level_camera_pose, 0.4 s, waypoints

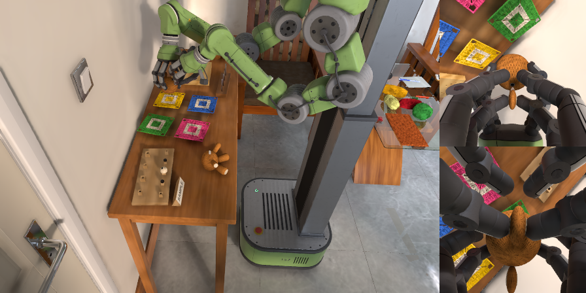R -183 662 1013, -7 92 -39, -67 -34 -66, 46, tips 19 -30 145, 18 32 145, -18 32 145, -18 -30 145. L -143 614 989, -59 74 32, -73 -33 -60, 7, tips 18 12 147, 18 -11 146, -18 -11 147, -18 11 147. Base. Camera 1643, 1 70 72, 100 -2 0
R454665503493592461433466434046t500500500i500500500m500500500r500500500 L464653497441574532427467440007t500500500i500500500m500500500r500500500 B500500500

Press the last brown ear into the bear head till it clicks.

R454665503492592461433466434032t498545475i500439459m500439458r500559459 L463656498441574532427469438007m500503498r500497499
